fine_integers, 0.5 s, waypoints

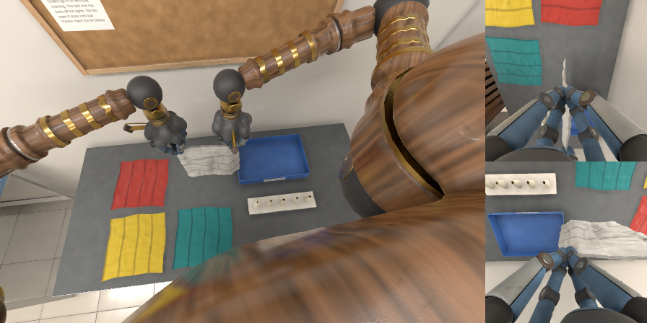R 464 -187 1179, 0 0 -100, 92 40 0, 0, tips 0 -7 182, 10 0 184, 0 12 185, -10 3 184. L 542 8 1178, 0 0 -100, 92 39 0, 0, tips 0 7 181, 10 -3 183, -1 -11 184, -10 -1 181. Base. Head -28 64. Camera 93 -30 1861, 38 -20 -90, -46 -89 0
46441,-18692,117917,-17252,-26206,45,31,0,-747,18154,1031,-36,18361,-40,1244,18458,-1012,261,18375,54194,771,117847,17345,26188,-51,0,0,744,18124,956,-296,18307,-110,-1143,18431,-1037,-115,18098,0,0,0,-4804,11189

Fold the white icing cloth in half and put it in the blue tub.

45676,-20535,117877,-17086,-26361,47,0,0,1901,16483,-3122,-24,15729,-32,-2908,15741,3081,-45,15814,53581,-1087,118007,17345,26170,-200,0,0,-1798,16442,-2849,33,15735,9,3047,15733,2374,-3,15611,0,0,0,-4804,11189
